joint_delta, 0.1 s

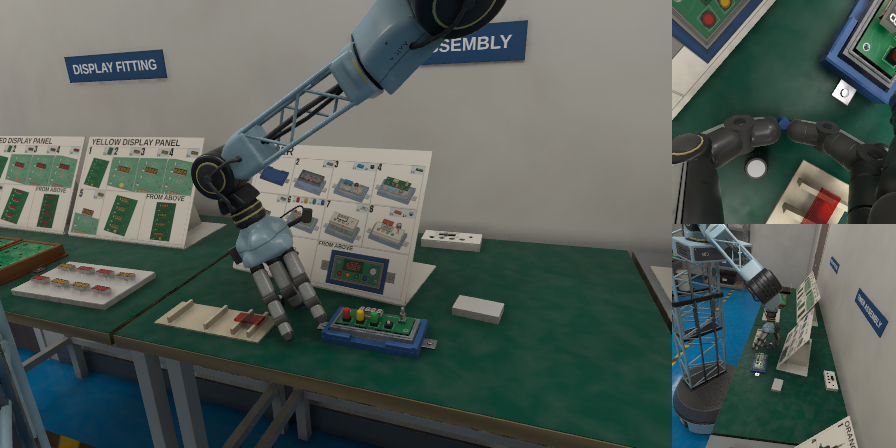R joints 3 110 42 113 43 -84 63, 384 240 799, 33 -27 -90, -38 -92 14, 5, tips 0 -15 158, 30 108 170, 0 13 160, -30 109 170. Torso joints 870. Base. Camera 86 -453 1216, 46 82 -34, 86 -50 -5

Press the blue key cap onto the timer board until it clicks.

R527479505531515490514495t500506497i500492504m500491495r500501499
